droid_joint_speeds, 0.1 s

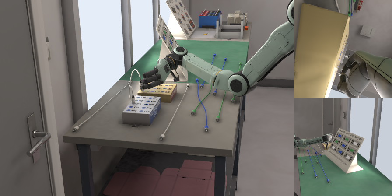R joints 28 32 76 77 -93 -146, 739 -81 65, 86 37 -35, -36 93 9, 0, tips 23 43 128, 25 69 131, 8 54 76, -13 52 67. Torso joints 574. Base. Camera 274 1637 673, 23 -91 -35, -97 -23 -4

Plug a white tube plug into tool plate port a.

[0.01, -0.01, 0.02, 0.00, -0.01, 0.01, 1.00, 0.000, 0.000, 0.000, 0.000, 0.000, 0.000, 0.000, 0.000, 0.000, 0.000, 0.000, 0.000, 0.000, 0.000, 0.000, 0.00]
